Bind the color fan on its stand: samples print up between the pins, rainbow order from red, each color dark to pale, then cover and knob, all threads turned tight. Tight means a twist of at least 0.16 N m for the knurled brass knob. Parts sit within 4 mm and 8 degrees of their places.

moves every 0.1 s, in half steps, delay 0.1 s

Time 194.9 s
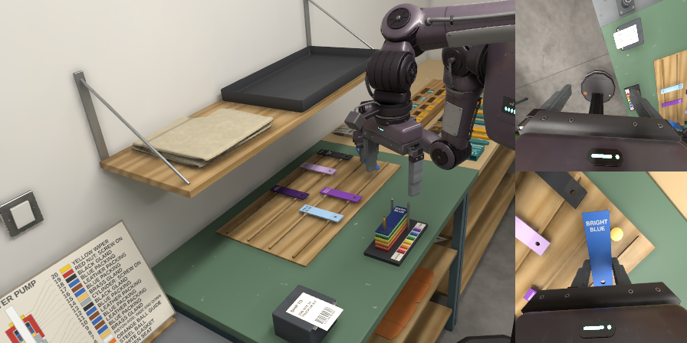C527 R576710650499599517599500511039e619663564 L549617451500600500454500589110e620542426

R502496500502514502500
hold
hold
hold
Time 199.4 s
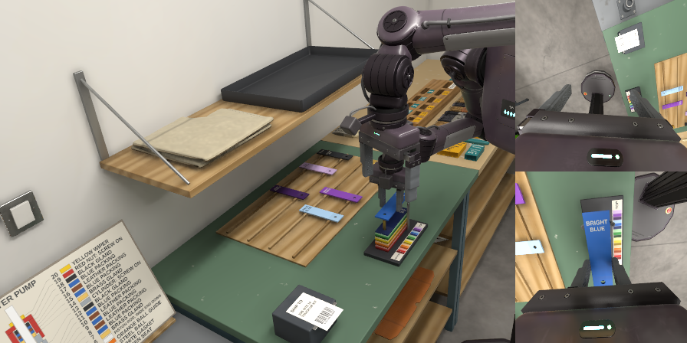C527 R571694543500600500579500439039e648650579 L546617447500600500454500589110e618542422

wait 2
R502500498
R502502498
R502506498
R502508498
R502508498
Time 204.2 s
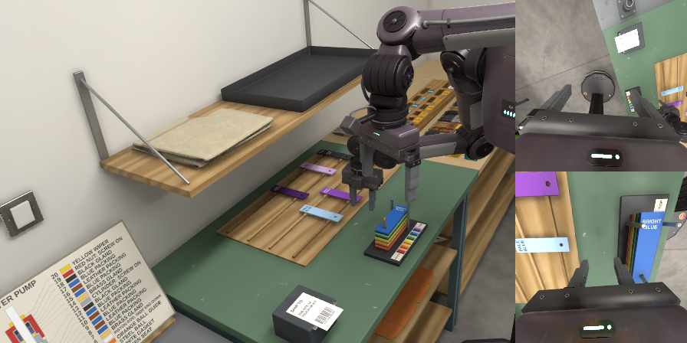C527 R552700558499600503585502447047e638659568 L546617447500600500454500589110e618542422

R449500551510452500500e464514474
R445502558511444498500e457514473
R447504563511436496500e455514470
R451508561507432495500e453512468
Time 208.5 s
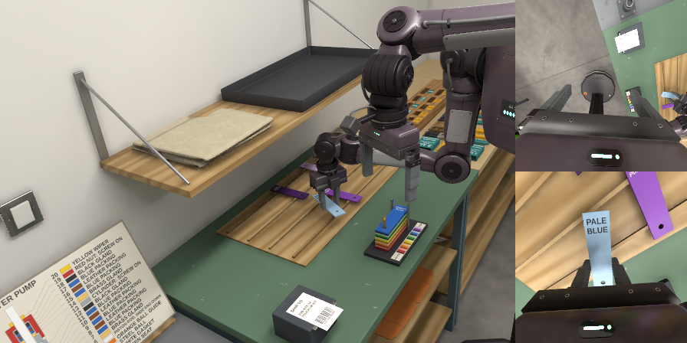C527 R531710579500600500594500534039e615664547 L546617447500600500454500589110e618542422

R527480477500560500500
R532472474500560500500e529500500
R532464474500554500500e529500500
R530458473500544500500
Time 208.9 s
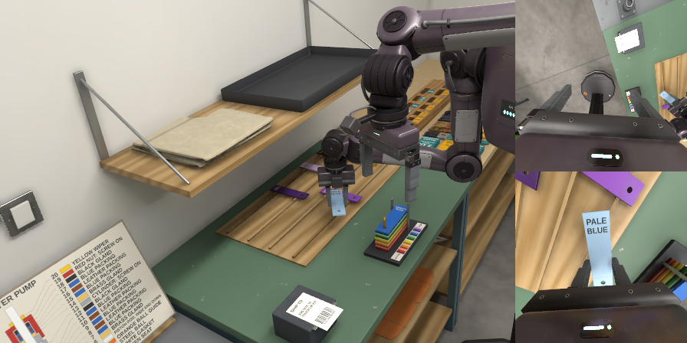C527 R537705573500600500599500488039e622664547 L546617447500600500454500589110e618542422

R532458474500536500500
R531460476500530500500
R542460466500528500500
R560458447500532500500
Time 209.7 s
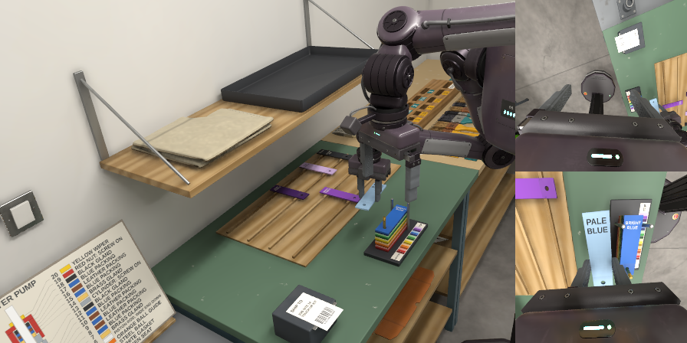C527 R560691552499600501583501444039e646659552 L546617447500600500454500589110e618542422

R557504452498510500500e551470519
R533514470 L502500500
R515516487498502500500
hold
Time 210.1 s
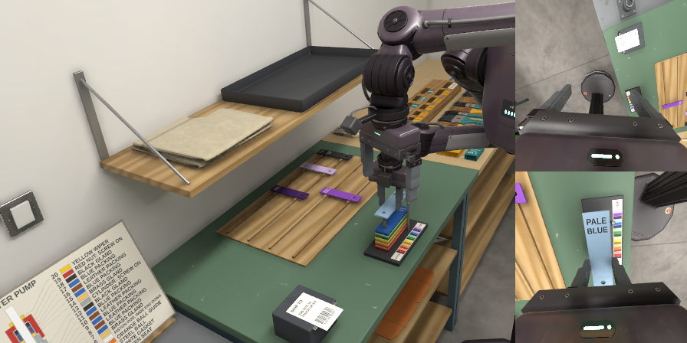C527 R571693543500600500579500439039e658652557 L546617447500600500454500589110e618542422

hold
hold
hold
R504500501502500500500
hold
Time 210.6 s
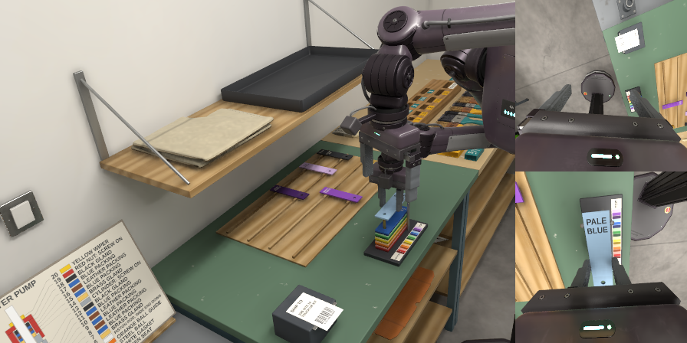C527 R571693543500600500579500439039e659652557 L546617447500600500454500589110e618542422

R502500500
R502500500
R502502500
hold
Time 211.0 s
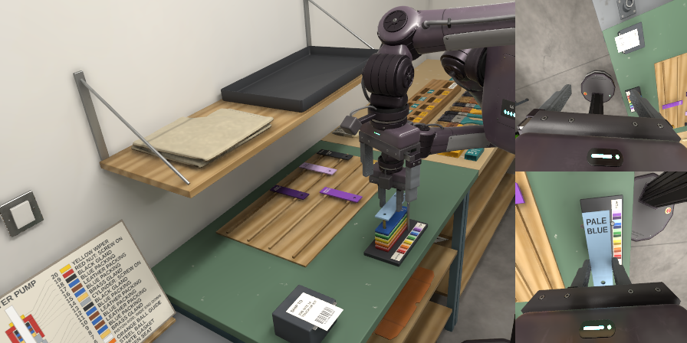C527 R571694543500600500579500439039e659652558 L546617447500600500454500589110e618542422

R502504498
R502508498
R504510501
R504510501
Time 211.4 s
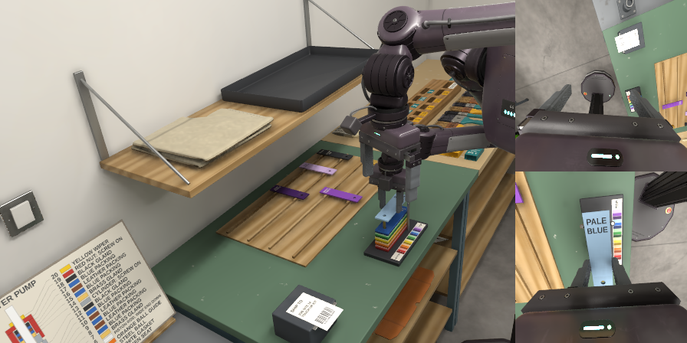C527 R571695543500600500579500439039e659652557 L546617447500600500454500589110e618542422

R502510500
R502510498
R502510498
R502510500
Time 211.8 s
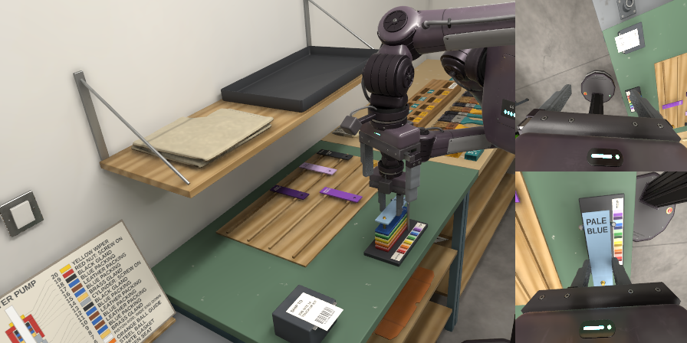C527 R571698543500600500579500439039e660652557 L546617447500600500454500589110e618542422

hold
hold
R502498498
hold
hold
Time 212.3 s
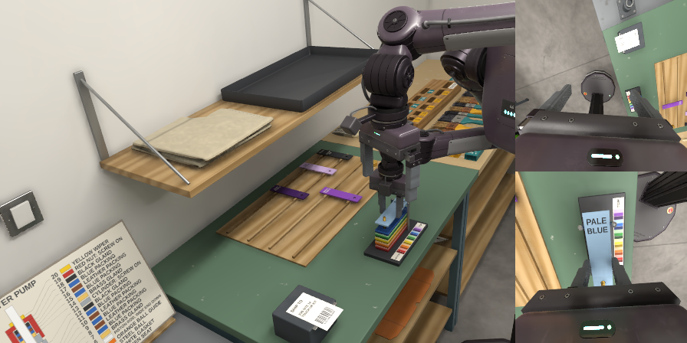C527 R571699543500600500579500439039e660652557 L546617447500600500454500589110e618542422

R504508501
R504520501
R502522500e497502504
R502518498e496502509
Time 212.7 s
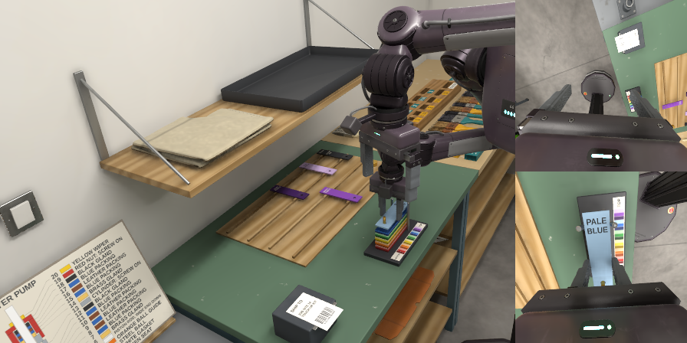C527 R571702543500600500579500439039e660651556 L546617447500600500454500589110e618542422

R502510498e497502505
Re497502504
hold
hold
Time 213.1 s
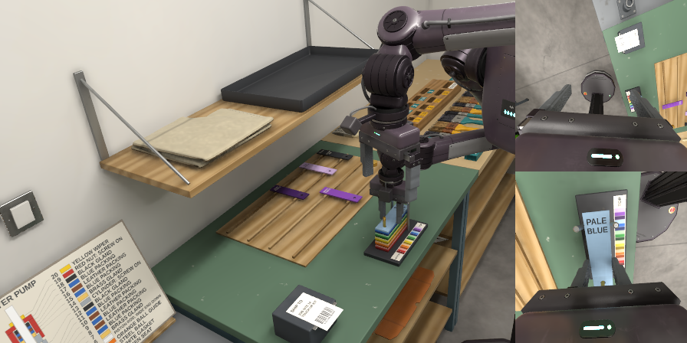C527 R571704543500600500579500439039e660651557 L546617447500600500454500589110e618542422

R502498500500500500510
R502500500500500500508
hold
hold
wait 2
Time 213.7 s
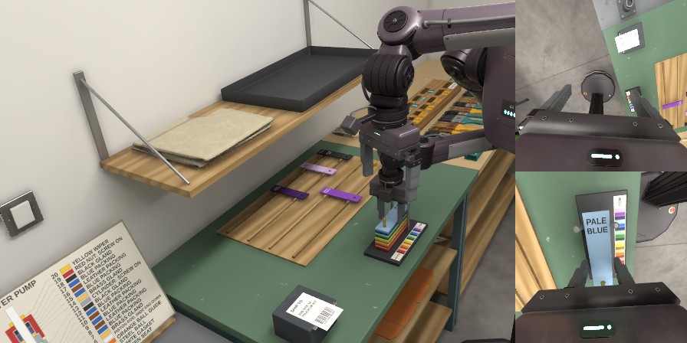C527 R571704543500600500579500439047e660651557 L546617447500600500454500589110e618542422

R502490500
R502472500
R493464507
R475474522
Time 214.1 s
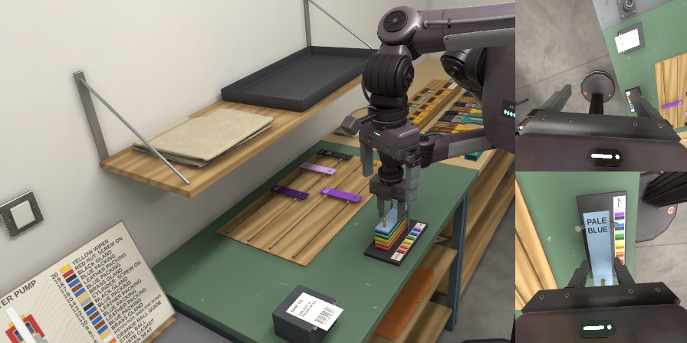C527 R571702543500600500579500439047e660651558 L546617447500600500454500589110e618542422

R451488539500498502500
R429498557500494500500
R415502575500484500500
R417506587500464500500
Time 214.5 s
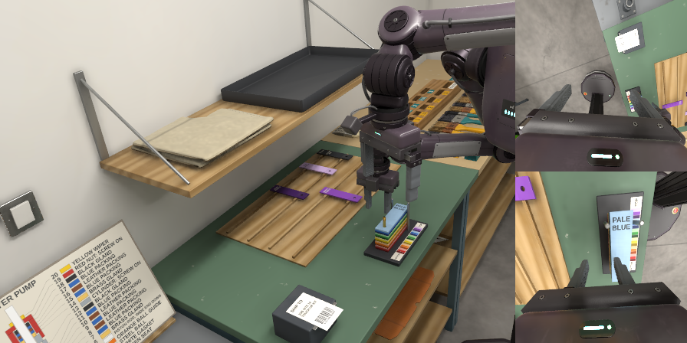C527 R560699551500600500580500440047e649658553 L547617447500600500454500589110e618542422

R422512592502448500500
R426514593502440502500
R428512596502436502500
R428512596502436500500
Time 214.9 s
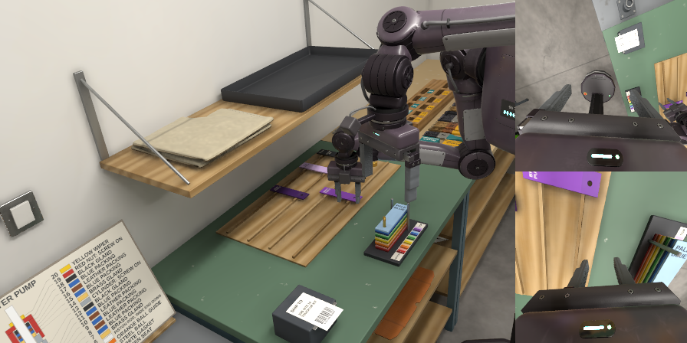C527 R542701571500600499596500471047e628664548 L546617447500600500454500589110e618542422

R426512595502436500500
R425512597502436502500
R425512597502436502500
R428512596502436500500
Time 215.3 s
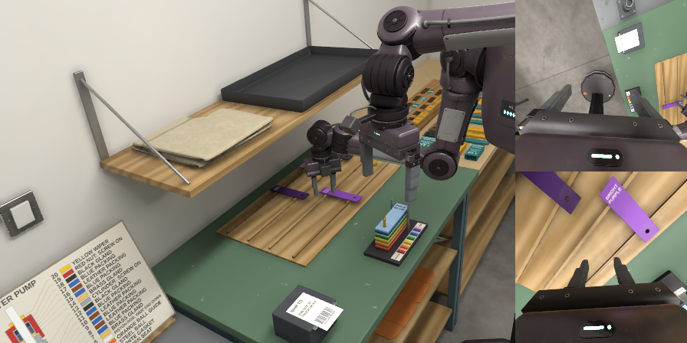C527 R526705592500600499598500519047e606663552 L546617447500600500454500589110e618542422

R428512596504436501500
R428512596504438503500
R435510587502444502500
R450506567502456502500
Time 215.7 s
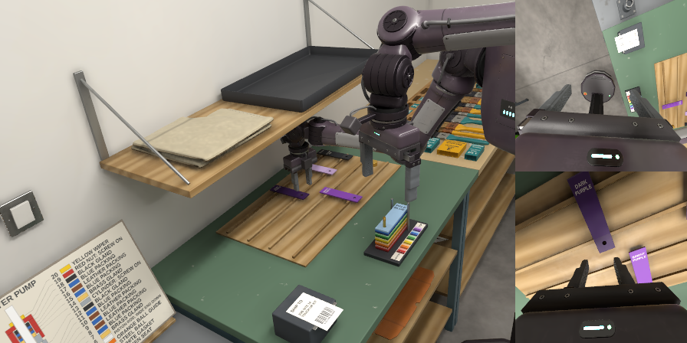C527 R509708613501600500578500563047e587654567 L546617447500600500454500589110e618542422

R468502547502470502500
R489498522
R501496504502496500500
R504498499
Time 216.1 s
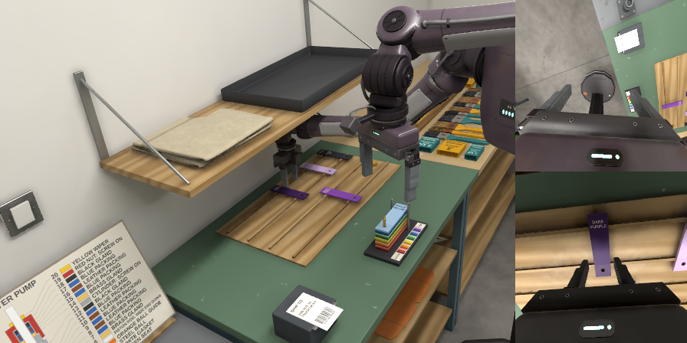C527 R501709623500600499561501579047e578644577 L546617447500600500454500589110e618542421

hold
R504498501
R504506501
R504528499
